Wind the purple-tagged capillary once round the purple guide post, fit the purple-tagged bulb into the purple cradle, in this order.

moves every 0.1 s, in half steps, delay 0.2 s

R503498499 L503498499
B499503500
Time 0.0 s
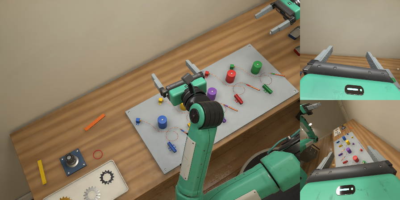C559 R601732472413535464471524593110e712779479 L506696396458523588590504543110e517756292

B498509500
B496519500
B493528500
B491537500
B489545500
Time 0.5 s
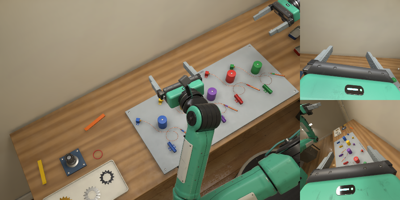C559 R596732467413535464471524593110e707779474 L501696391457523587590504543110e512756287

B487553500
B486558501
L501498496 B485563501
B484567500
B483570500
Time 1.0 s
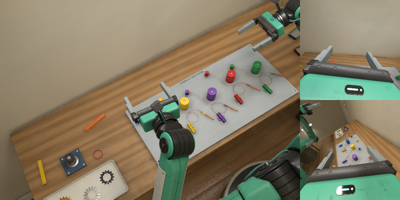C559 R575732447414535464471524593110e686779455 L480696370457523587590503543110e492756267

B483570501
B483569501
B484567500
B485563500
B486559500
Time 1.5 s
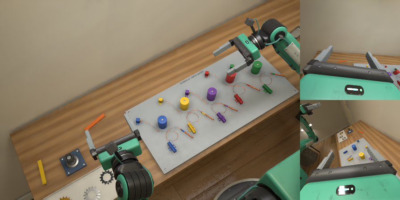C559 R548732420414535464471524593110e660779429 L453696344457523587590503543110e465756240

B487553500
B489545501
B491537501
B493528500
B495519500
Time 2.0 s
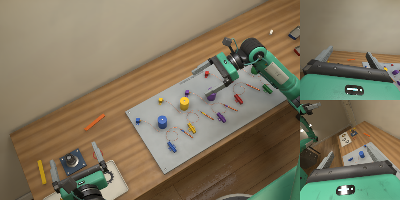C559 R529732401414535464470524593110e640779410 L434696325457523587590503543110e446756221

B497510500
hold
hold
hold
hold
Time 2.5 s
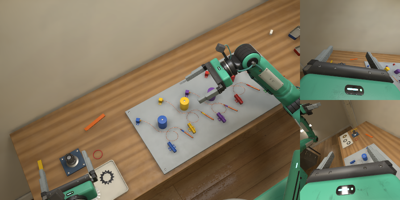C559 R526732398414535464471524593110e637779406 L431696321457523587590504543110e442756217

R511502499488510492460
R522508503474522483460
R532512506465532480460
R534514505459538478460
R536516506453544476460
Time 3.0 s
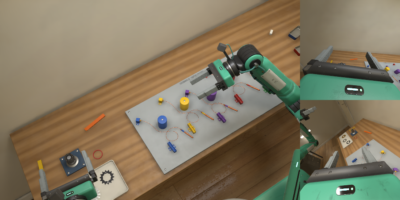C559 R529733399413538469486540590057e641779406 L431696321457523587590503543110e442756218

R538520506448548474479
R539526509443552475500e536504493
R541528509439558475500e533508490
R543532510435564478500
R544538513433568480500
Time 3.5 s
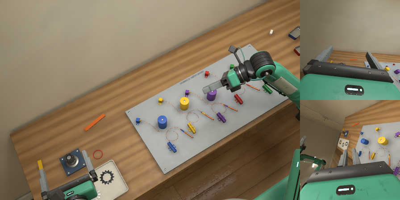C559 R538740401413548488534576556016e652779404 L431696321457523587590503543110e442756218

R544542515432570484500
R543546516431572485500
R542552518430576489500
R542554518430578494500
R542558518434580497500
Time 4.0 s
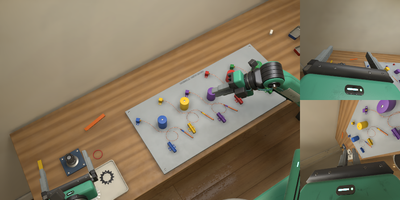C559 R549752405420559509556579473016e659784399 L431696321457523587590503543110e442756218

R544560521437580498500
R543564523439578501500
R541564522444576504500
R540564520448574506500
R538562519454570506500e487556443
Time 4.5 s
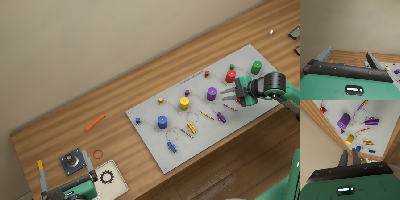C559 R560768411432569524511542410016e662795388 L431696321457523587590503543110e442756218

R536558518460564508500e439582417
R533556515464560507500e390600387
R530552512468552506500e376586385
R524544510473544506500e393556403
R517526506484526503500e436526445
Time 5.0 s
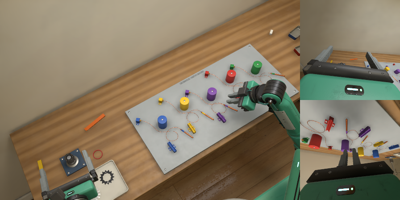C559 R568783415444576532457506410016e645816365 L431696321457523587590503543110e442756217

Re475508481
hold
hold
hold
hold
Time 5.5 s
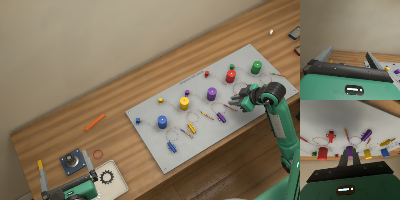C559 R570787416447578533447500415016e637819357 L431696321457523587590503543110e442756218

hold
R503496499
hold
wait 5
R494508506
R485518514501500503500
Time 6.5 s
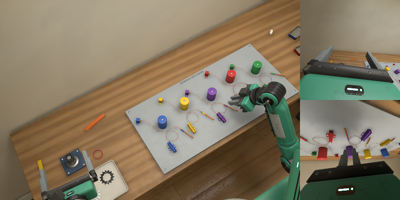C559 R570787416447578533447500415016e637819358 L431696321457523587590503543110e442756217

R482530517503500503500
R485538514503500503500
R491542509503500503500
R496536505
R499522502501500503500
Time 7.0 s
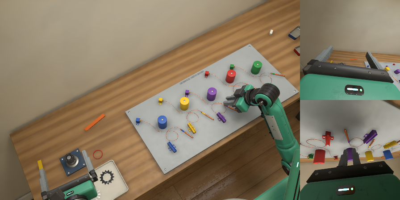C559 R566795420445576534447500415016e638821353 L431696321457523587590503543110e442756217

hold
R503500499
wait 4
R504498501
hold
hold
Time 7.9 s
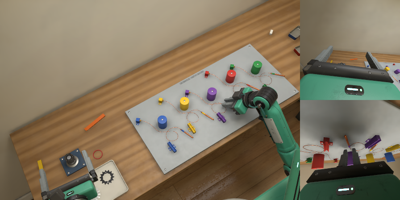C559 R566798420444575535447500415016e639822350 L431696321457523587590503543110e442756217

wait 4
R503500499500498500500
R503504497
R503506499
R501508498
R501508498
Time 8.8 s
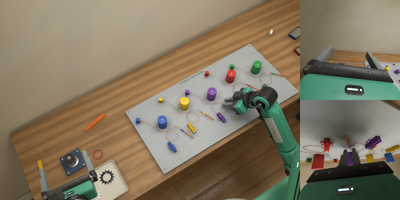C559 R566799420444575534448500415016e640822350 L431696321457523587590503543110e442756217

R503508499
R502510501
R502510501
R503498499
hold
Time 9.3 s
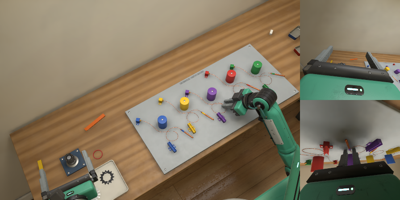C559 R566800420444575535448500415016e641822348 L431696321457523587590503543110e442756218

hold
hold
hold
hold
R502500501500500500484
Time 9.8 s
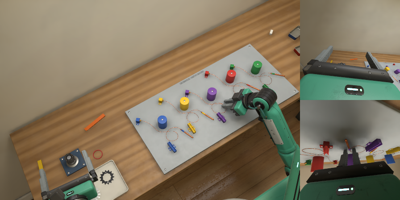C559 R566800420444575534448500415016e640822349 L431696321457523587590503543110e442756217

hold
hold
R503498499
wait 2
R503490503503486486500
R506484506508472471500
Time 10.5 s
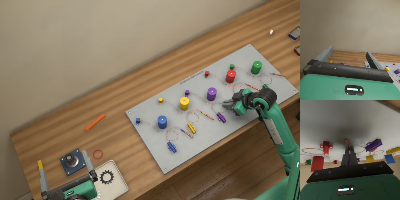C559 R566800420444575534448500415005e640822349 L431696321457523587590503543110e442756217

R508480513511458461500
R508482515513450460500
R508484515511456466500e533450591
R507490511508466477500e541454573
R507496504504480489500e528470543
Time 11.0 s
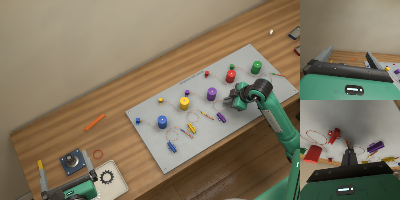C559 R566797423457587526480519404005e645812371 L431696321457523587590503543110e442756218

hold
R503498499500500500500
hold
hold
hold
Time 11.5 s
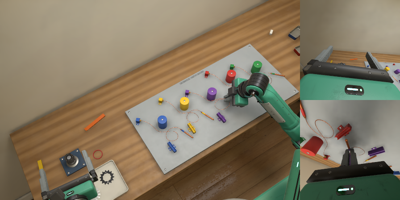C559 R567796424461589524492522403005e649809376 L431696321457523587590503543110e442756217

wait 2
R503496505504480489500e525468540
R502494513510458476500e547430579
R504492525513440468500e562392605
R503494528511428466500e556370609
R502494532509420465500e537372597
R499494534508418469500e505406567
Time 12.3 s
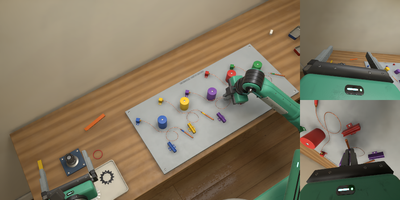C559 R567795427471594519528527408005e660789395 L431696321457523587590503543110e442756218

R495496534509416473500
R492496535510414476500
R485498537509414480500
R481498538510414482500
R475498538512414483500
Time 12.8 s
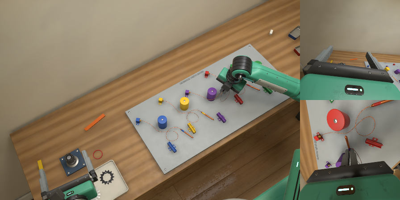C559 R564795435484598510588519457005e657772408 L430696321457523587590503543110e442756217

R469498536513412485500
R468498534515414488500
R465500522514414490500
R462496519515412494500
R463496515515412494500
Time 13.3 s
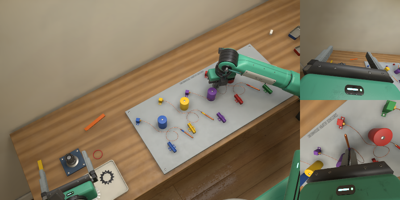C559 R556796440491599507594507534005e647765413 L431696321457523587590503543110e442756217

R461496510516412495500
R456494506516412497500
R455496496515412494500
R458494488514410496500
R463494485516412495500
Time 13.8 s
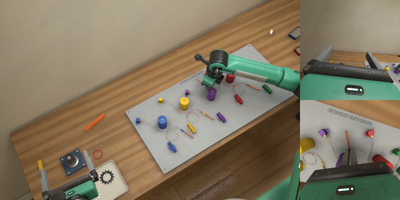C559 R548796440494600508542496591006e640759416 L431696321457523587590504543110e442756218

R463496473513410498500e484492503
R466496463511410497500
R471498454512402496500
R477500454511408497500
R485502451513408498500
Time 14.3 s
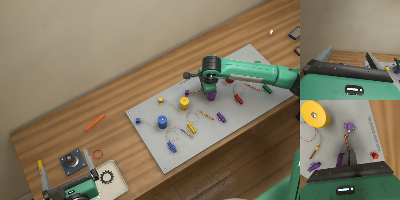C559 R543797434495599511464488593004e637755417 L431696322457523587590504543110e442756218

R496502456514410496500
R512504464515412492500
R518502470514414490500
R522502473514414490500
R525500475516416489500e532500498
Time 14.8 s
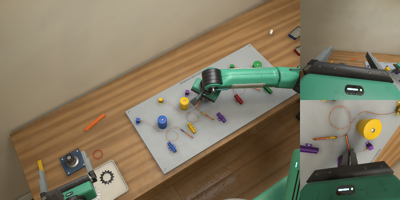C559 R541798424489598518408483535005e641752418 L430696321457523587590503543110e442756217

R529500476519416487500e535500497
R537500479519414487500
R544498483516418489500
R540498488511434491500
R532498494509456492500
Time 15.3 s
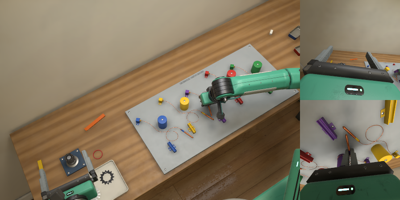C559 R549799418483596523410494458005e652749417 L430696321457523587590503543110e442756218

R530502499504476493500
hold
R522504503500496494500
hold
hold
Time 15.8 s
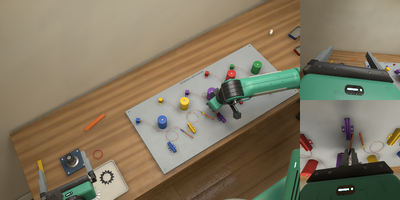C559 R551798417477595523424497435010e657747417 L430696321457523587590503543110e442756217

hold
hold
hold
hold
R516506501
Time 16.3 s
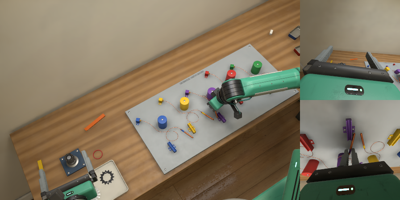C559 R552797417478595523424498435011e657747417 L430696321457523587590503543110e442756218

hold
R515506501500500494500
R509504499499506491500
R500502494495514490500
R496500492489520488500
R497498495486522485500
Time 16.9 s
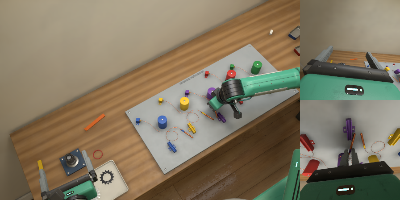C559 R551797417480595523422498438009e654747417 L431696321457523587590503543110e442756218

R501496498480518483500
R500494500480512485500
R500494500486506491500
hold
hold
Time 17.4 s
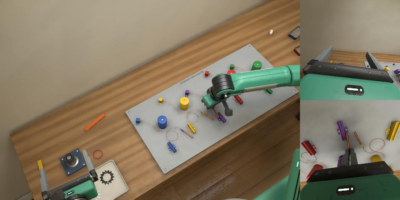C559 R550797416494599510413500451005e646747419 L431696322457523587590503543110e442756218

R502500501500500500500
hold
hold
R503498499
hold
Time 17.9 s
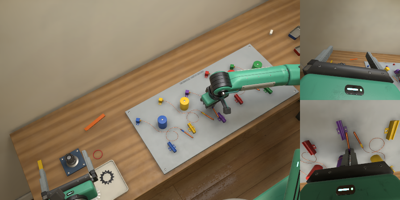C559 R550797415495599509413500451005e646747419 L431696321457523587590503543110e442756218

hold
hold
hold
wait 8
R507500498490492492500
R514500496478482484500
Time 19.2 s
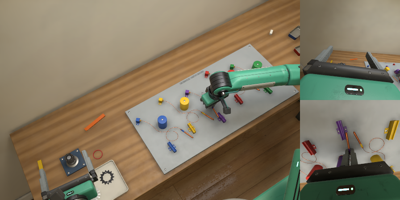C559 R550797415495599509413500450005e646747419 L431696321457523587590503543110e442756218

R515500494479480487500
R515500494489484494500
R515498494498488499500
R513498494500488500500
R511500493500488500500
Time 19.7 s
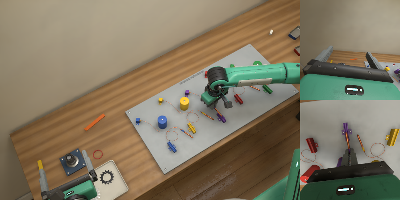C559 R553797415502600497420500440005e645746419 L431696321457523587590503543110e442756218

R511500491500492500500
R511498491501494503500
R511498491503496503500
R509498491503496503500
R509500491
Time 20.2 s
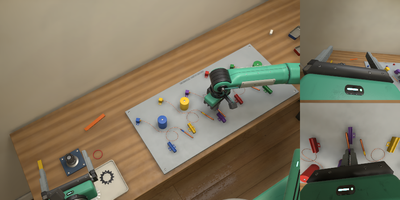C559 R555797413502600498426500433005e648746419 L431696321457523587590503543110e442756218

R509500491501498503500
R509498491
R508498488503500503500
R508498488
R508500488
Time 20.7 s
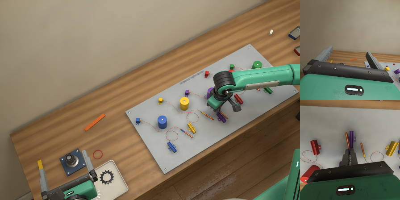C559 R557797411500600500427500432005e650746418 L431696321457523587590503543110e442756218

R506498489501502503500
R505498491503502503500
hold
hold
hold
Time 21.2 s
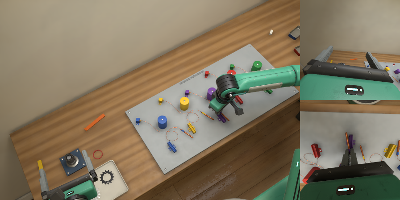C559 R558797408498600503426500433005e652747418 L431696321457523587590503543110e442756218

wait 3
R501498498498502499500
R499500497497510497500
R496500499495518496500
R492500504495518496500
R493498508498514499500
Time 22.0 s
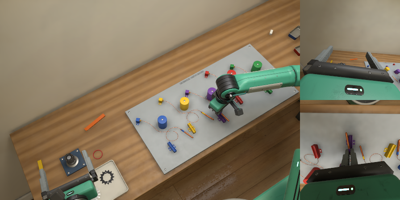C559 R557797408499600501423500436005e650747418 L431696321457523587590503543110e442756218

R494500511500508500500
R495500509
R498500506
hold
hold
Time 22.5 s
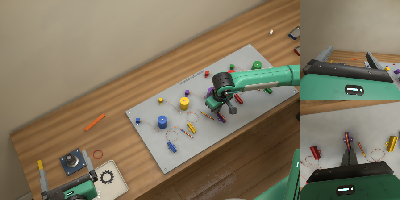C559 R555798410500600500418500443005e648747418 L431696321457523587590503543110e442756218

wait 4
R502500501
R502504501
R503506499
R503506499
R503506499
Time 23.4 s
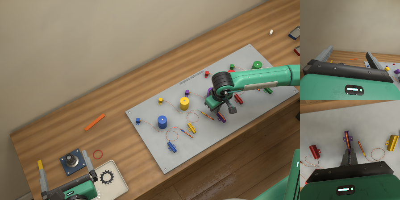C559 R555798411500600500418500443005e648748418 L431696321457523587590503543110e442756218

R503506499
R503506499
R502504501
hold
R503502499
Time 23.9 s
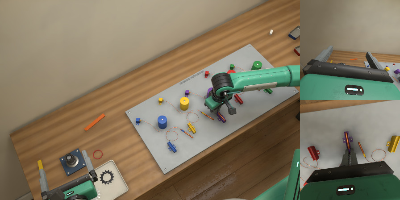C559 R555800410500600499418500443005e648748418 L431696321457523587590503543110e442756218

hold
hold
hold
R502500501502500501510
R502500501502500501509
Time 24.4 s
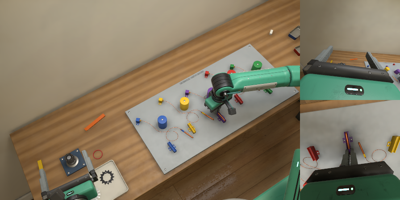C559 R555800410500600499418500443005e648748418 L431696321457523587590503543110e442756218

R503500499
hold
hold
hold
hold
